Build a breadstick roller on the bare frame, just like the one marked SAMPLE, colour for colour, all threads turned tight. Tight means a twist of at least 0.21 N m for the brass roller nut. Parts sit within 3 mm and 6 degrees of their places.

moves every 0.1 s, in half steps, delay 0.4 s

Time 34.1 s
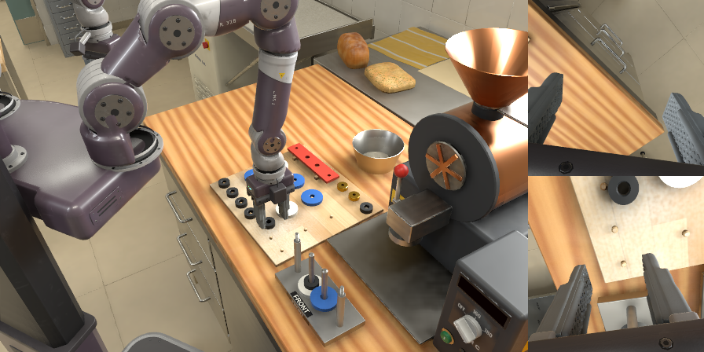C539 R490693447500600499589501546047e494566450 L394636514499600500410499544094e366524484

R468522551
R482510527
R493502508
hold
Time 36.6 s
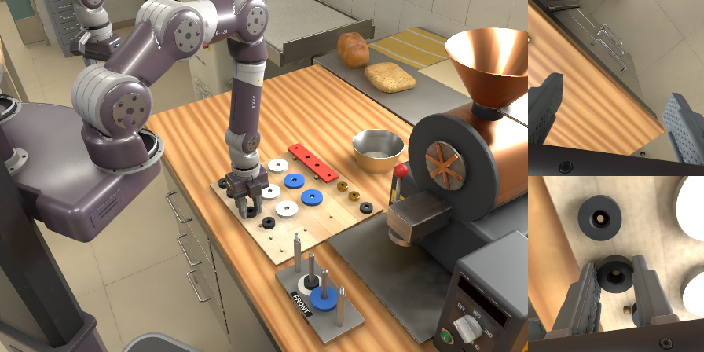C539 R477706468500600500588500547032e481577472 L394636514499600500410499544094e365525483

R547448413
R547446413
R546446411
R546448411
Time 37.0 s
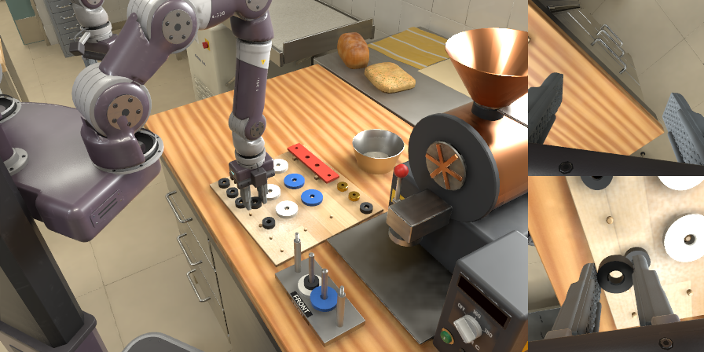C539 R484691456500600501588500547032e488563455 L394636514499600500410500544094e365525483

R544456412
R548464410
R550478405500500500500
R552490401
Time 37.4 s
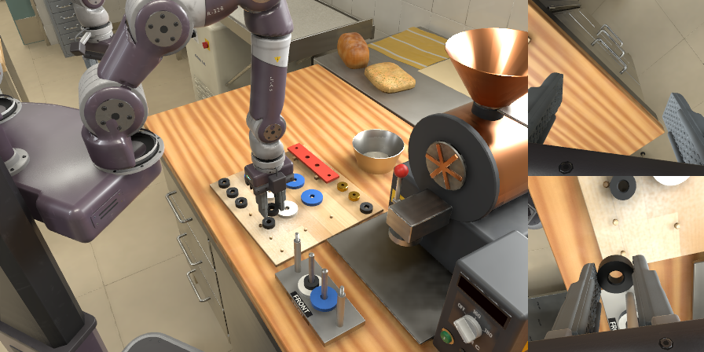C539 R495679437500600500588500547032e491551433 L394636514499600500410499544094e365525483

R553500398
R551506404
R543506417
R532504436
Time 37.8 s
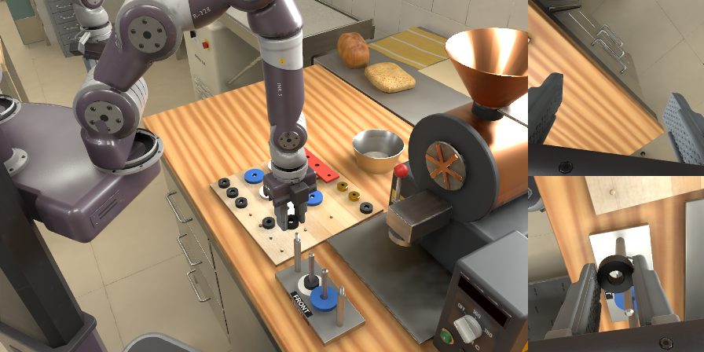C539 R506673417500600501588500547032e491548415 L394636514499600500410499544094e365525483

R516502465
hold
hold
hold
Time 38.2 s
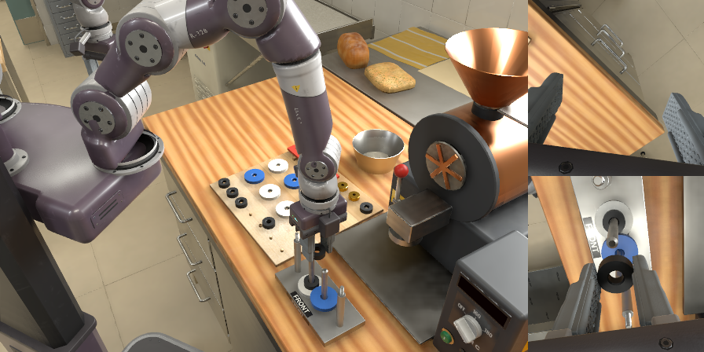C539 R516675398500600501588500547032e492552403 L394636513499600500410499544094e365525483

R500506500
R500514500
R498518501
R496518500
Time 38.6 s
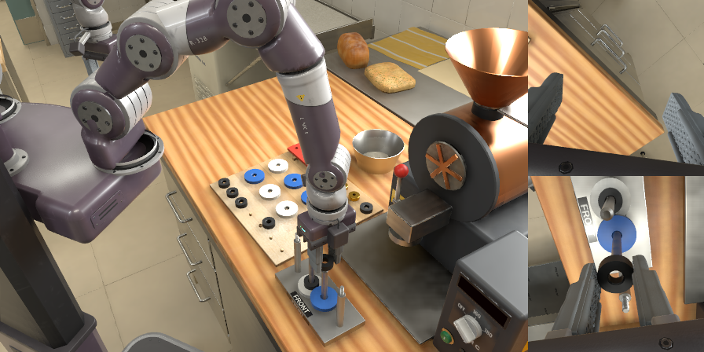C539 R517675395500600500588500547032e492553402 L394636514499600500410499544094e365525483

R497524499
R497530499
R498548501
R498562501
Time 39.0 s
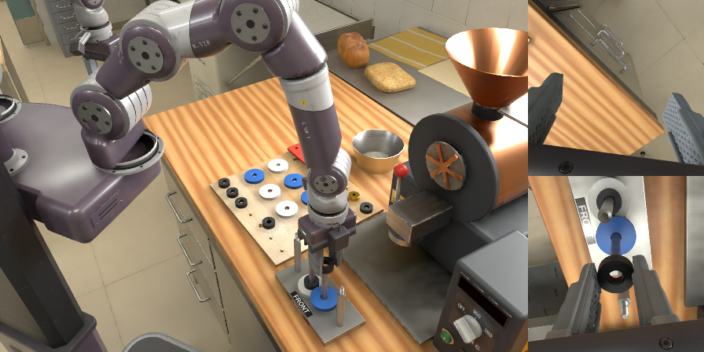C539 R518678395500600500588500547032e494556402 L394636514499600500410499544094e365525483

R498568501
R497562499
R497546499
R498526501499500498511
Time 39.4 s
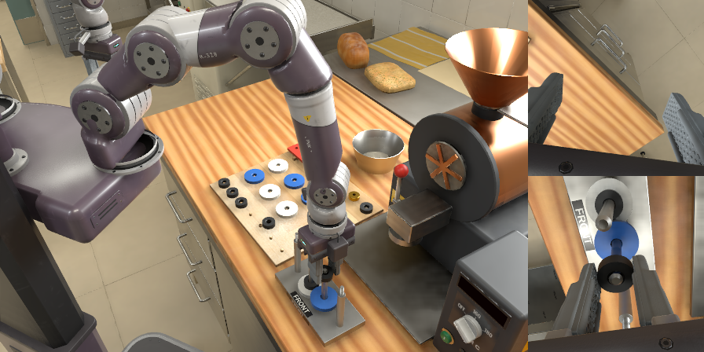C539 R518685395500600500588500547032e497562401 L394636514499600500410499544094e365525483

R498508501
hold
hold
hold
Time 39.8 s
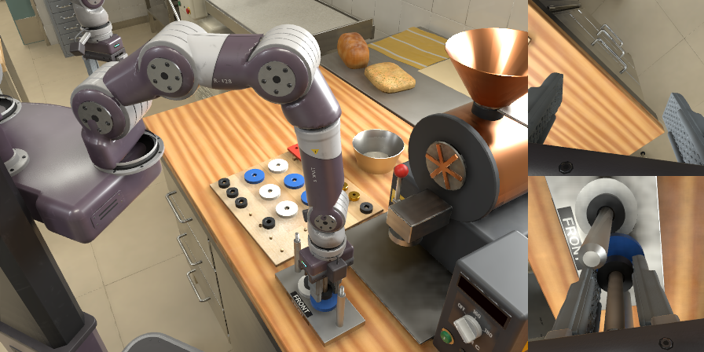C539 R518699395499600500588501547032e501574400 L394636514499600500410499544094e365525483

hold
R498472501
R496442502
R497414506
R498400517
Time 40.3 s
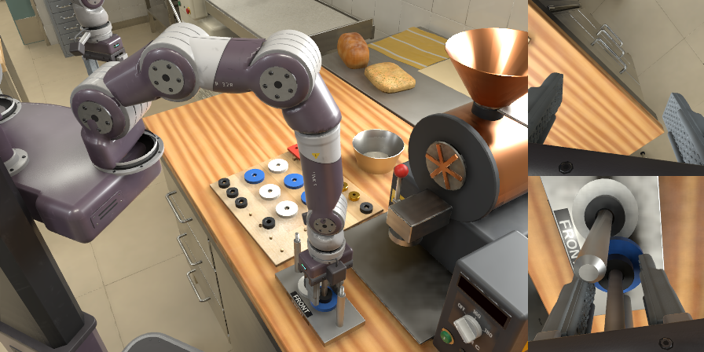C539 R518700395500600499588500547043e501575400 L394636514499600500410499544094e365525483

R499410546
R499434577
R500460597
R500482608
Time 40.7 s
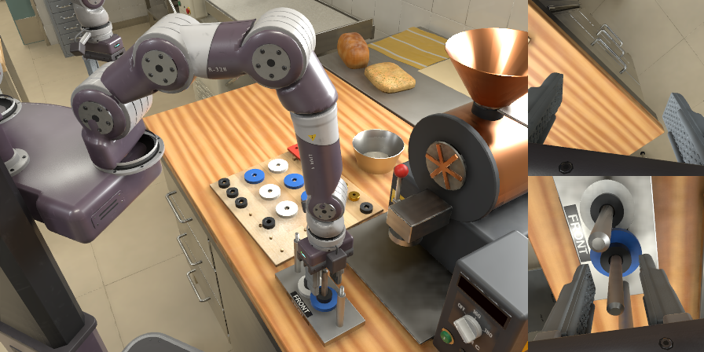C539 R518686396501600499588500547043e496560403 L394636514499600500410499544094e365525483

R498498614
R497510612503500501529
R497528607
R499542602
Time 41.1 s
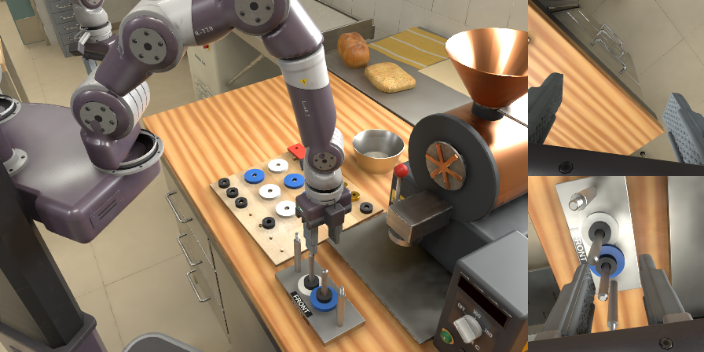C539 R518674413501600499588500547043e493551418 L394636514499600500410499544094e365525483

R500550599
R498554600
R498554600
R498554600
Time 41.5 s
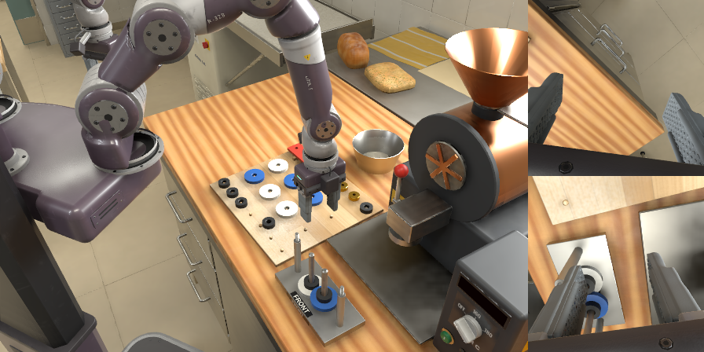C539 R518677434500600499588500547071e494554431 L394636514499600500410499544094e365525483

R497552598
R498552596
R499544581
R496534563
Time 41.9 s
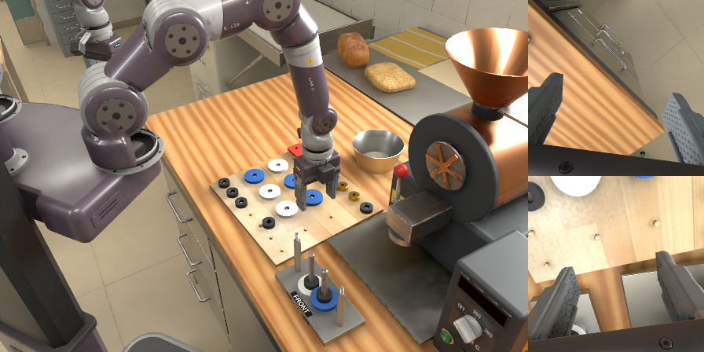C539 R519690458500600499588501547072e496569451 L394636514499600500410499544094e365525483

R497516533
R497504511501500497500
hold
hold
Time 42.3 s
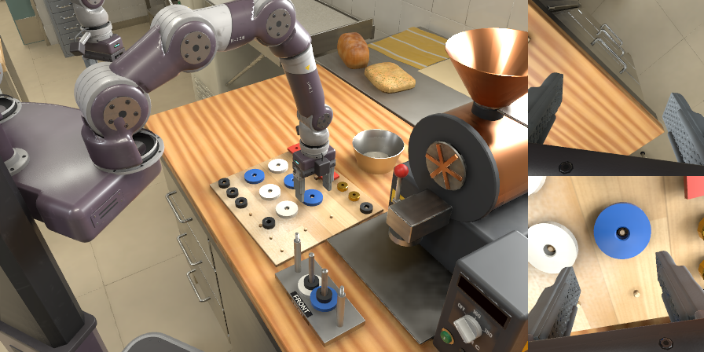C539 R519701477499600499588501547072e493581462 L394636514499600500410499544094e365525483

R496512502
R495528503
R496532502
R497526499
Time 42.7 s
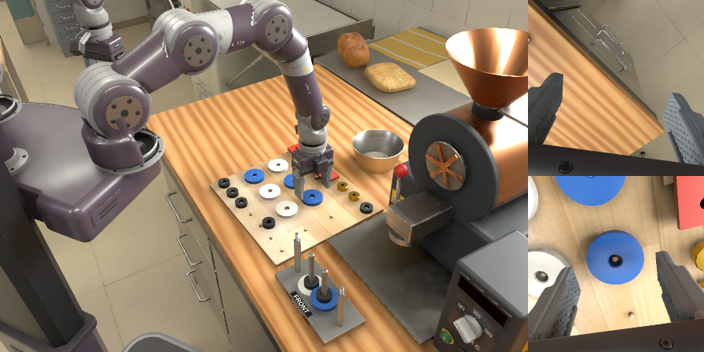C539 R518702480500600500588500547072e493582463 L394636514499600500410499544094e365525483

R496514497
R497502499
hold
R497498499500500500460
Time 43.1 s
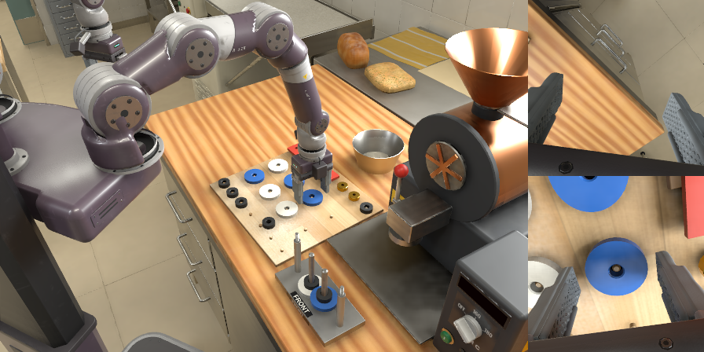C539 R518708481500600500588500547072e493588464 L394636514499600500410499544094e365525483

R497498499500500500460
R497498499500500500460
R497498499500500500490
R497494499500500500490
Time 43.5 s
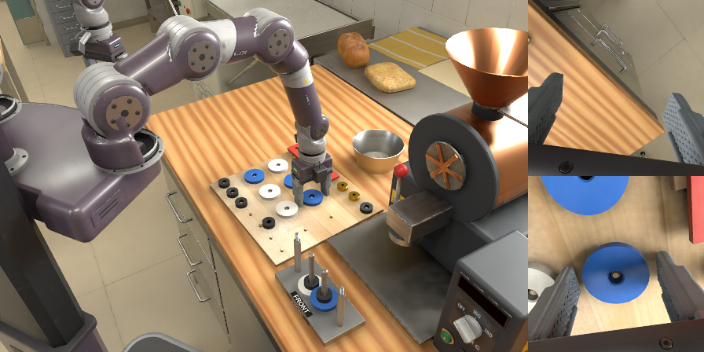C539 R518709480500600500588500547072e493589464 L394636514499600500410499544094e365525483

R497474499500500500490
R497452495
R496434475
R495428451
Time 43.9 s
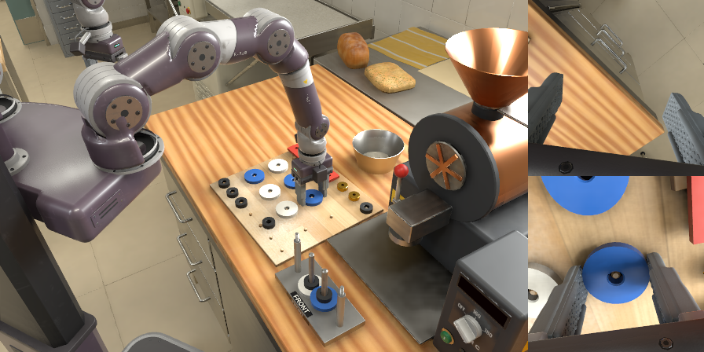C539 R518709481500600500588500547057e493589464 L394636514499600500410499544094e365525483

R492434428
R491446412
R492452405
R490456406
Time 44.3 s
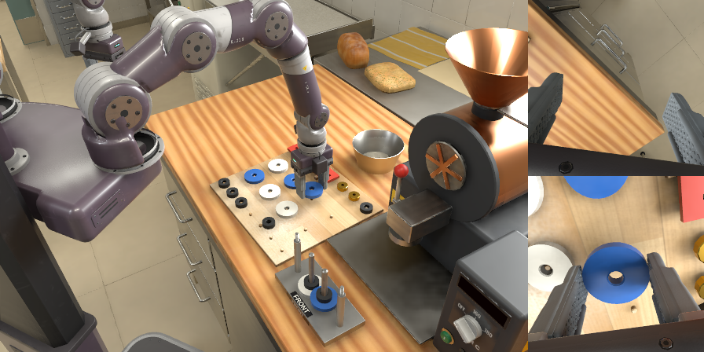C539 R518699477501600500588499547057e493580462 L394636514499600500410499544094e365525483

R490456406
R490454406
R491454408
R489456404
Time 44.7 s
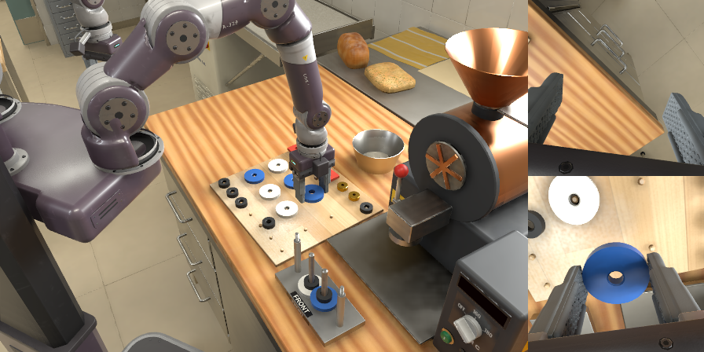C539 R516686456501600500588499547057e494563447 L394636514499600500410499544094e365525483

R488464403
R489472400500500500500
R491486399
R490498402
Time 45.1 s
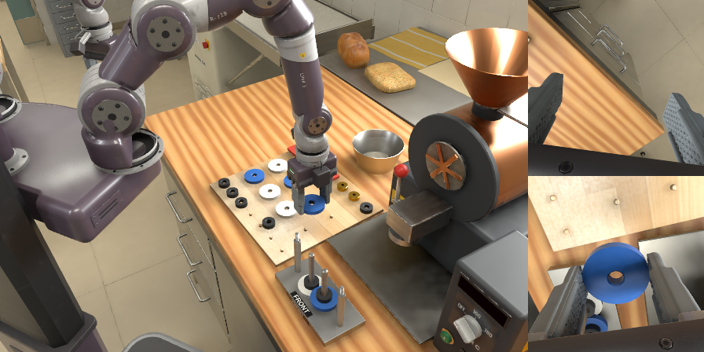C539 R514677436501600500588499547057e493553432 L394636514499600500410499544094e365525483

R491504417498500501500e507504440 Le499500498
R492506437
R496504466
hold
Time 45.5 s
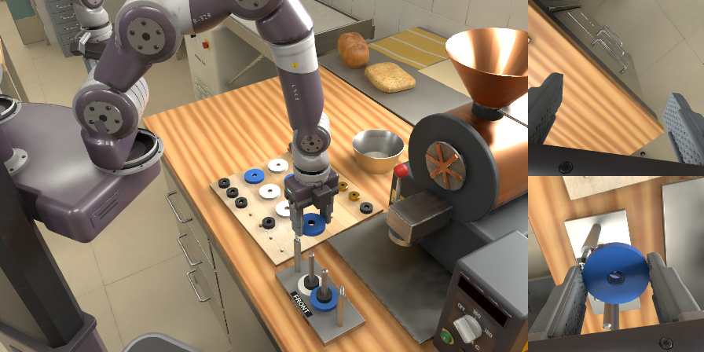C539 R513674417501600501588499547057e491550419 L394636514499600500410499544094e365525483

hold
hold
R497506499
R497516499
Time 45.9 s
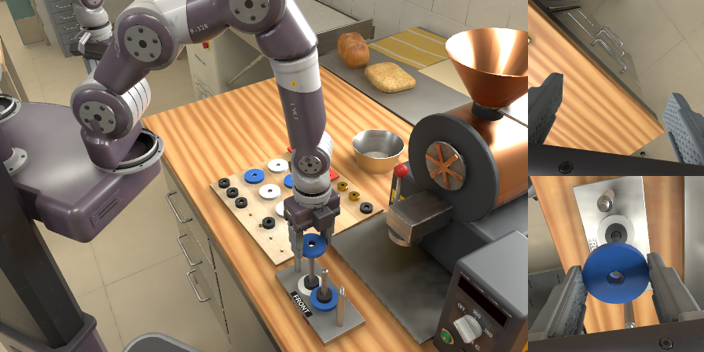C539 R512675406500600500588500547057e492551409 L394636513499600500410499544094e365525483

R498520501
R498520501
R497522499
R497530499
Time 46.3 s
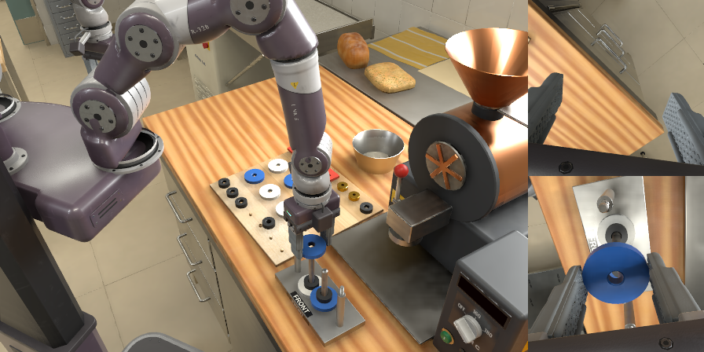C539 R512677406500600500588500547057e493552409 L394636514499600500410499544094e365525483

R497548499
R498562501
R498566501
R498560501
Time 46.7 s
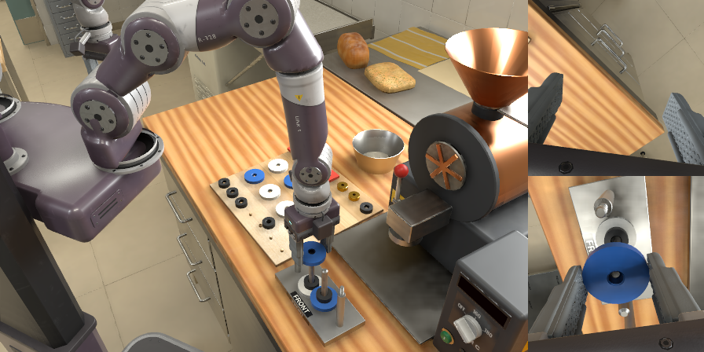C539 R512683406500600500588500547057e496558409 L394636514499600500410499544094e365525483

R497544499
R497524499499500498511
R497510499
hold
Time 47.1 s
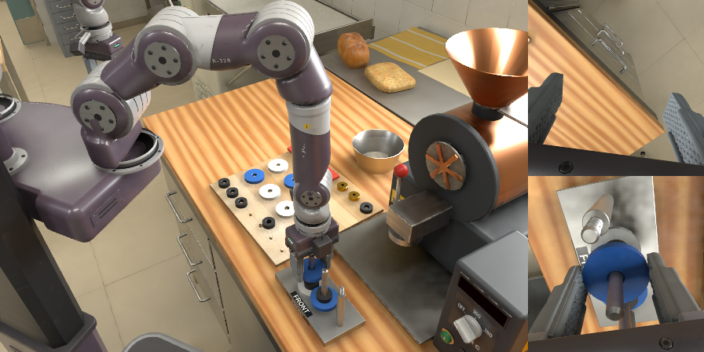C539 R512697406499600500588500547057e501571408 L394636514499600500410499544094e365525483

hold
hold
hold
R489482517
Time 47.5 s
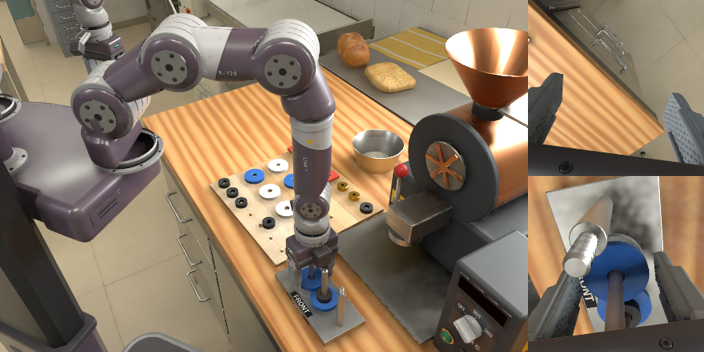C539 R512701406500600500588500547068e502574408 L394636514499600500410499544094e365525483

R478470536
R462478562
R449492585
R445500594
R445502594500500500479
R445504594
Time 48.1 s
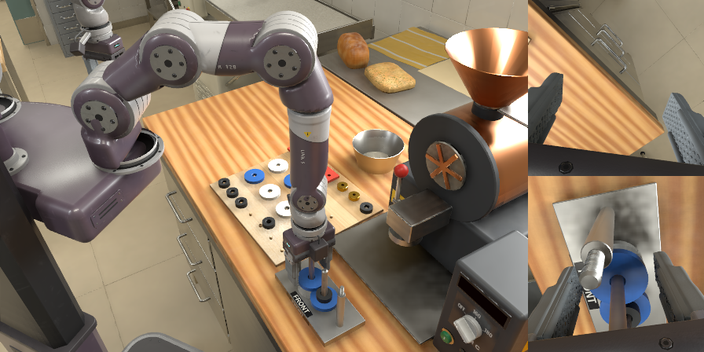C539 R510698410500600500588500547068e501571411 L394636513499600500410499544094e365525483

R443506595
R445506594
R445508594
R443508595
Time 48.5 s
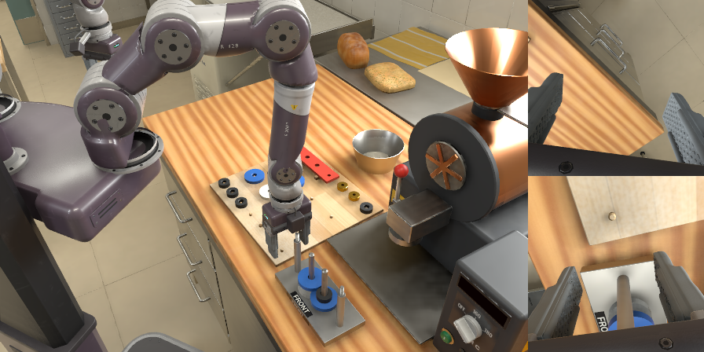C539 R498697432500600499588500547047e498571436 L394636514499600500410499544094e365525483

R443508595
R446510596
R448510592
R455506578
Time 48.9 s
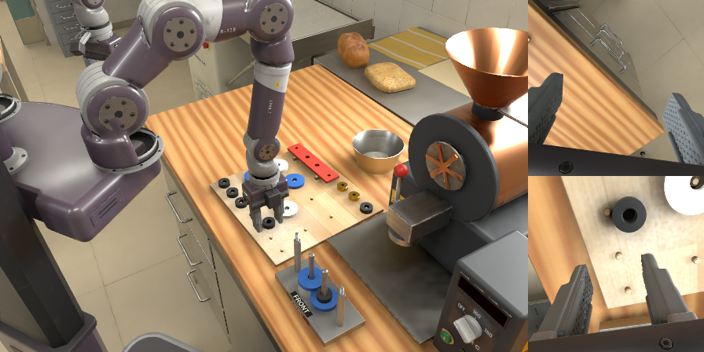C539 R486699453500600499588500547047e489573459 L394636514499600500410499544094e365525483

R466504556
R483502532
hold
hold
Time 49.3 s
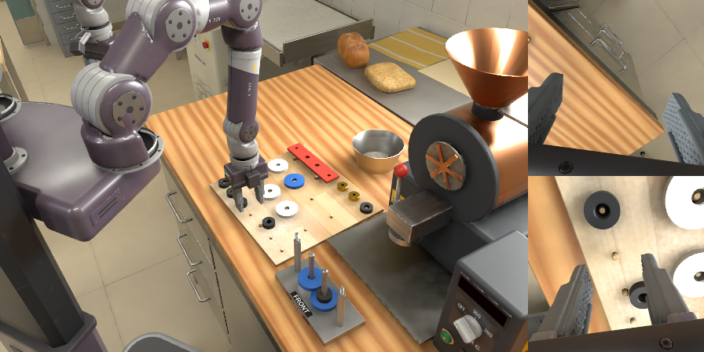C539 R475701473501600499588500547047e474575476 L394636514499600500410499544094e365525483

hold
hold
hold
R494514501
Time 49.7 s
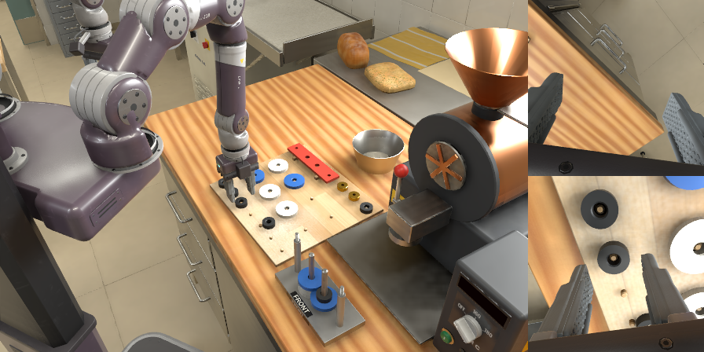C539 R471702479500600500588500547047e471575479 L394636514499600500410499544094e365525483

R492528502
R494532501
R498528501
R497516499
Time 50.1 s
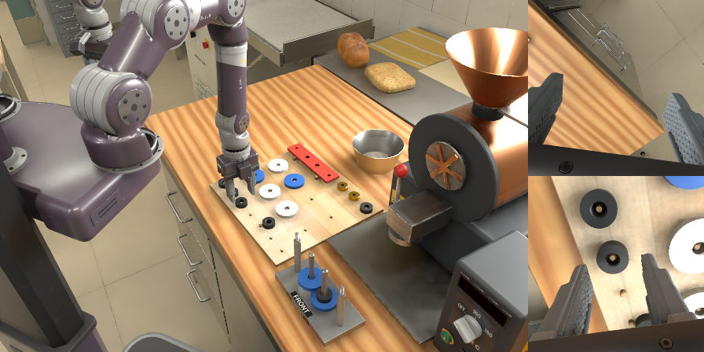C539 R472702479500600500588500547047e471576479 L394636514499600500410499544094e365525483

hold
hold
R499498498500500500460
R499498498500500500460
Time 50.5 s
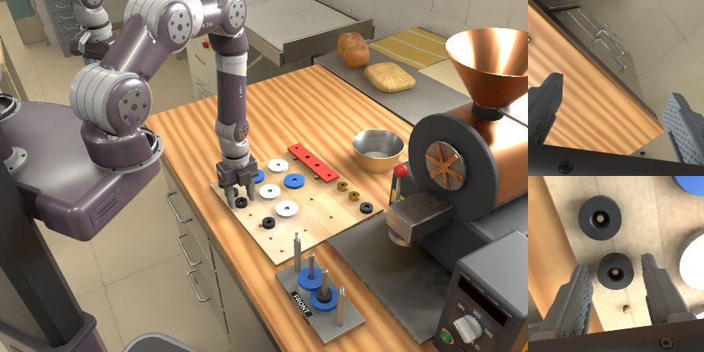C539 R471709479500600500588500547047e471582480 L394636514499600500410499544094e365525483

R499498498500500500464
hold
R499494498
R499472498
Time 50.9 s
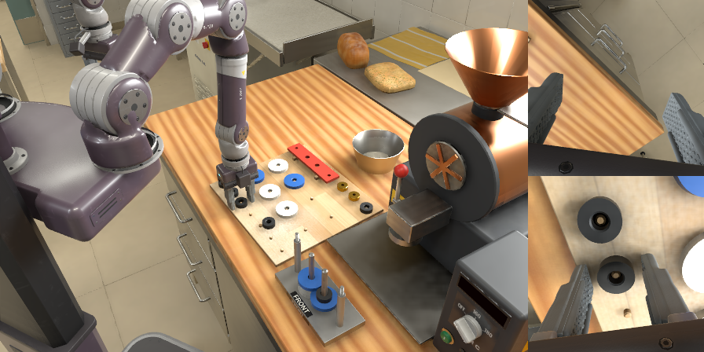C539 R471709479500600500588500547032e471582480 L394636514499600500410499544094e365525483

R502446495
R515434472
R528430445
R539440423
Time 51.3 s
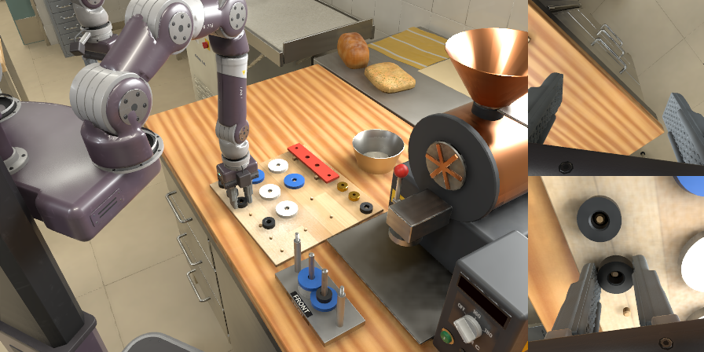C539 R471707479500600500588500547032e471580480 L394636514499600500410499544094e365525483

R546450411
R549456407
R548456410
R548456410
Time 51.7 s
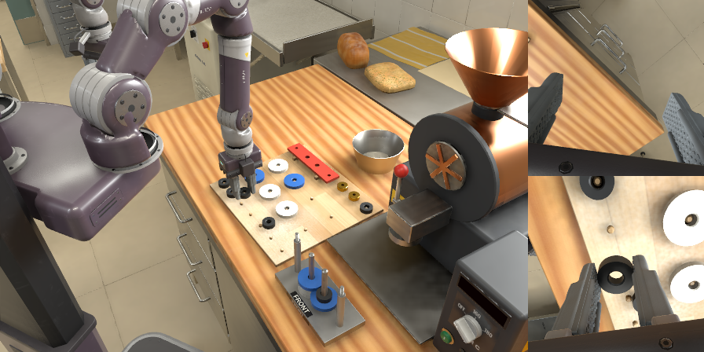C539 R476693469500600501588500547032e477566469 L394636514499600500410500544094e365525483

R548456410
R548456410
R547456408500500500500
R546462406e499470411
